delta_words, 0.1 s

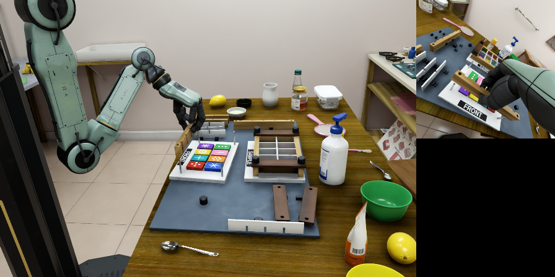R -90 448 1052, 1 100 1, 97 -1 -23, 11, tips 20 40 149, 31 71 150, 8 71 150, -14 51 68. Base. Camera 577, -3 43 90, 100 7 0

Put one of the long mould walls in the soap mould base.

R left 1 down 14 near 1 tipnear 1 cw 1 close 11t501514496i499494498m499493497r500500500 B500500500
